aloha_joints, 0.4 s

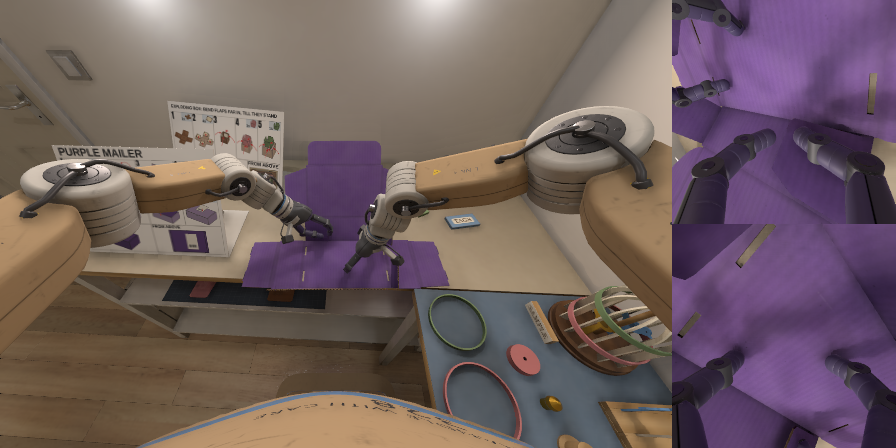R joints 95 4 -123 83 -46 0 35, 444 -67 818, 17 17 -97, -71 70 0, 71, tips 0 -43 146, 0 44 145. L joints 83 14 -108 59 -35 23 50, 510 36 848, 9 -62 -78, 12 79 -61, 15, tips 0 17 146, 0 -15 146. Torso joints 498. Base. Head 0 49. Camera 99 1 1365, 66 0 -75, 0 -100 0
[1.451, 0.238, -1.881, 1.037, -0.611, 0.402, 0.875, 0.12, 0.000, 0.017, 0.146, 0.000, -0.015, 0.146, 1.666, 0.068, -2.153, 1.441, -0.808, 0.001, 0.619, 0.57, 0.000, -0.043, 0.146, 0.000, 0.044, 0.145, 0.498, 0.000, 0.000, 0.000, 0.000, 0.851]

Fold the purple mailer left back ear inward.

[1.454, 0.266, -1.884, 1.084, -0.590, 0.390, 0.831, 0.34, 0.000, 0.036, 0.146, 0.000, -0.033, 0.146, 1.649, 0.059, -2.165, 1.426, -0.807, -0.003, 0.613, 0.45, 0.000, -0.039, 0.145, 0.000, 0.036, 0.146, 0.497, 0.000, 0.000, 0.000, 0.001, 0.850]
